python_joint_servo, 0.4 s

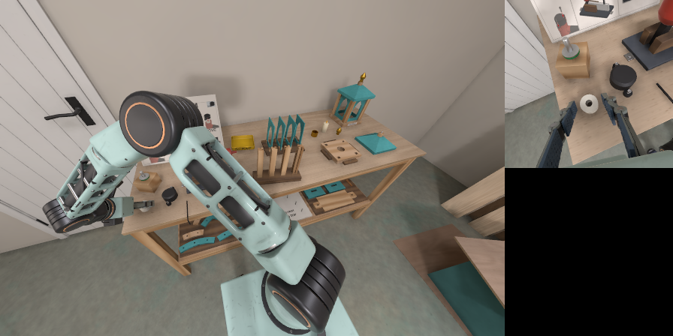R joints -32 49 38 95 -78 61 -61, 464 426 37, 57 -11 -82, -17 -99 1, 58. Torso joints 280. Base. Camera -3 111 617, 66 -20 -72, -30 -96 0
arm.servo_j([-0.566, 0.855, 0.662, 1.651, -1.366, 1.073, -1.058])
arm.gripper.move(0.058)
torso.move(0.280)
base.move(0.000, 0.000, 0.000)

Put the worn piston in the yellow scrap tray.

arm.servo_j([-0.562, 0.844, 0.668, 1.652, -1.357, 1.076, -1.067])
